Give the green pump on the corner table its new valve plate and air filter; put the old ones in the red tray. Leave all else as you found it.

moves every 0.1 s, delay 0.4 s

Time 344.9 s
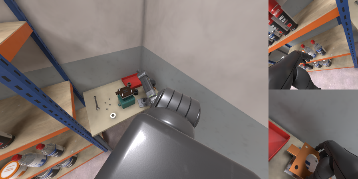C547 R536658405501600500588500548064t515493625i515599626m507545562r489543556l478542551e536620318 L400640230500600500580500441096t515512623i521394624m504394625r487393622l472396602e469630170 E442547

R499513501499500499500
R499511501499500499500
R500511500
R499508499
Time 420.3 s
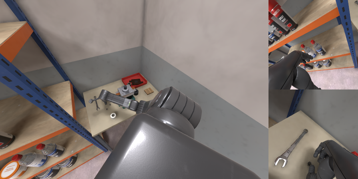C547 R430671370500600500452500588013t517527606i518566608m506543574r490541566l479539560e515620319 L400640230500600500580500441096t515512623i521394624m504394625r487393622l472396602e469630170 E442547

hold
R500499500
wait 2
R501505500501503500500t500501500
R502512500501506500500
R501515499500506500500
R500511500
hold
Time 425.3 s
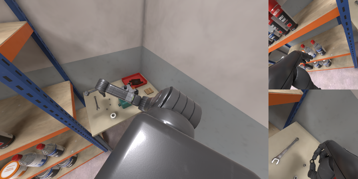C547 R439640366505600507441497580002t517534606i519557608m506544564r490542557l478541552e528615327 L400640230500600500580500441096t515512623i521394624m504394625r487393622l472396602e469630170 E442547

R547483490504482494500
R540486491503485496500
R528494494502491497500
R517502497
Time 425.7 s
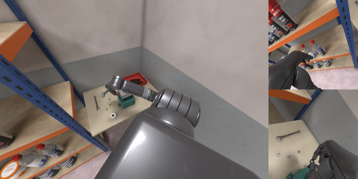C547 R460632363509599515421498562002t517534606i519557608m506544564r490542557l478541552e552605331 L400640230500600500580500441096t515512623i521394624m504394625r487393622l472396602e469630170 E442547

R507505499
hold
hold
hold
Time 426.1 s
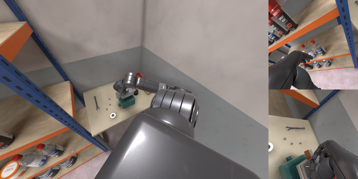C547 R474628360510597520412499547002t517534606i519557608m506544564r490542557l478541552e567597329 L400640230500600500580500441096t515512623i521394624m504394625r487393622l472396602e469630170 E442547

hold
hold
R498500500t501503499
R497501499
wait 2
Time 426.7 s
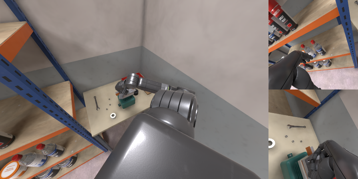C547 R476629360510597520412500547002t517534606i519557608m506544564r490542557l478541552e568597328 L400640230500600500580500441096t515512623i521394624m504394625r487393622l472396602e469630170 E442547

R498499500
hold
hold
hold
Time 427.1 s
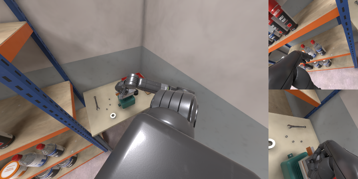C547 R475629360511597520412500547002t518534607i519557608m506544564r490542557l478541552e567597328 L400640230500600500580500441096t515512623i521394624m504394625r487393622l472396602e469630170 E442547

R498499500
R498501501
R498502500
R499503500
R499503499
R499503500
Rt501504498
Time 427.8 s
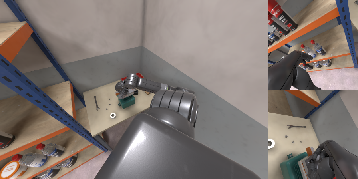C547 R475630360511597520412500547002t518534607i519557608m506544564r490542557l478541552e567597328 L400640230500600500580500441096t515512623i521394624m504394625r487393622l472396602e469630170 E442547

hold
hold
hold
R498500500
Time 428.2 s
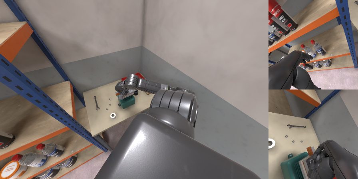C547 R475630360510597520412499547002t518534606i519557608m506544564r490542557l478541552e567598328 L400640231500600500580500441096t515512623i521394624m504394625r487393622l472396602e469630170 E442547

hold
R498499501
R497499500
hold
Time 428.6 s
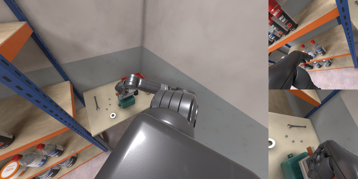C547 R475630360510597520412500547002t518534606i519557608m506544564r490542557l478541552e567598328 L400640230500600500580500441096t515512623i521394624m504394625r487393622l472396602e469630170 E442547

R497500499
R498500498
R498500498t500504498i500498500
R499500499
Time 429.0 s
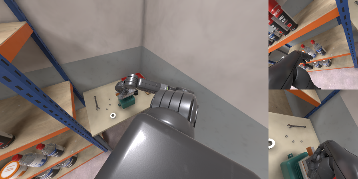C547 R475630360511597520412500547002t518534606i519557608m506544564r490542557l478541552e567598328 L400640230500600500580500441096t515512623i521394624m504394625r487393622l472396602e469630170 E442547

hold
Rt500504499i500498500
hold
hold
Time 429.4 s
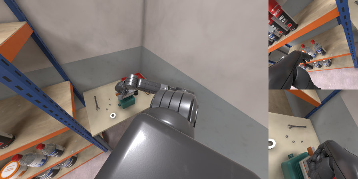C547 R475630360511597520412500547000t518536605i519553606m506544564r490542557l478541552e567598328 L400640231500600500580500441096t515512623i521394624m504394625r487393622l472396602e469630170 E442547

Rt501502500i500501500m500500501r500500501l500500501
Rt500497501i499508501m500501504r500499504l501499504
R499500500t500492502i498512501m500498506l501497504
Rt500492502i498512501m500499508r500499507l501498505
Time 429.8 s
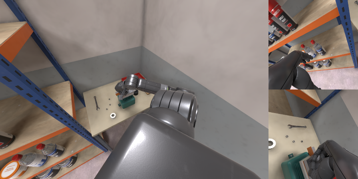C547 R475630360510597520412500547000t517537605i519551606m506544564r490542557l478541552e567598328 L400640231500600500580500441096t515512623i521394624m504394625r487393622l472396602e469630170 E442547

Rt500494502l500499504
Rt500497500m500501503
Rm500500502l500500502
hold
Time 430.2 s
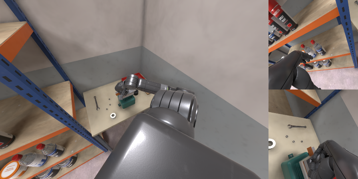C547 R475630360511597520412500547008t517530606i518564608m506543572r490540564l479539557e567598327 L400640230500600500580500441096t515512623i521394624m504394625r487393622l472396602e469630170 E442547

hold
R498489500
R497479501t500499500i500501500
R488479505500503500500
R480488510499506501500
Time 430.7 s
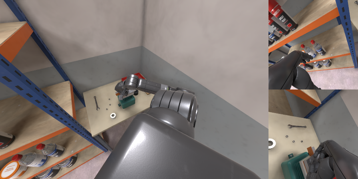C547 R475630360511597520412500547011t517528606i517566608m507543574r490540566l478539560e567598328 L400640230500600500580500441096t515512623i521394624m504394625r487393622l472396602e469630170 E442547

R477498512498512502500
R480504511498516503500
R482508509498519504500
R482509509498520504500
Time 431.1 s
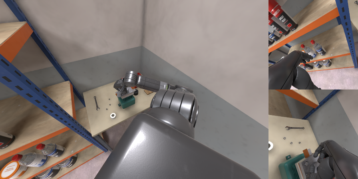C547 R471624362511598519414499552013t517528606i517567608m507543574r490540566l478539560e563597332 L400640230500600500580500441096t515512623i521394624m504394625r487393622l472396602e469630170 E442547

R481511510498520504500
R479512511498520504500
R477513512498520504500
R476514512498520503500
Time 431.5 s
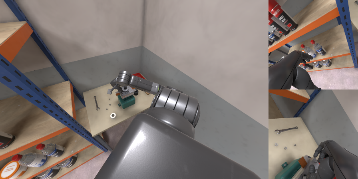C547 R464627366510599513430497572013t517528606i517567608m506543574r490540566l478539560e552604333 L400640230500600500580500441096t515512623i521394624m504394625r487393622l472396602e469630170 E442547

R476515512499519503500
R476515512499519503500
R478515512498520504500
R480514511498520504500
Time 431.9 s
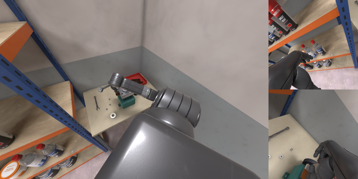C547 R456633370508599507452497588013t517528606i517567608m506543574r490540566l478539560e538611330 L400640230500600500580500441096t515512623i521394624m504394625r487393622l472396602e469630170 E442547

R482515510498520504500
R483516509499519504500
R484518508499518503500
R484522508499516503500
